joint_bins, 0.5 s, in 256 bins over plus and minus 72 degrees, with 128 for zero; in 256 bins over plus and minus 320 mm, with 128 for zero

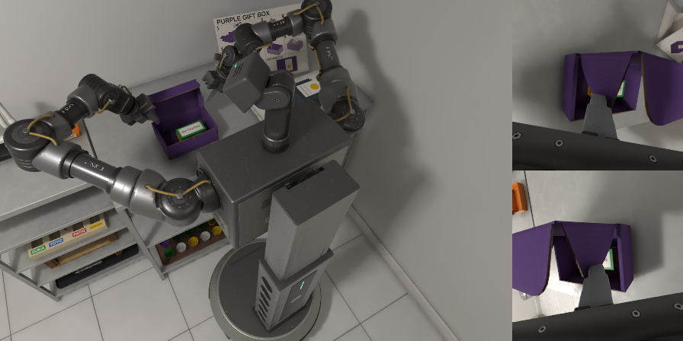R joints 110 27 -109 111 -43 2 -4, 542 -46 174, 23 49 -84, 8 -87 -49, 0. L joints 107 44 -104 110 -50 11 -24, 550 167 175, 19 -50 -84, -15 -86 48, 0. Torso joints 720. Base. Camera -370 346 1091, 47 -33 -82, -54 -84 3

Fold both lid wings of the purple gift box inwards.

129 135 127 127 128 133 121 1 131 132 124 123 129 135 120 0 128 128 128 128
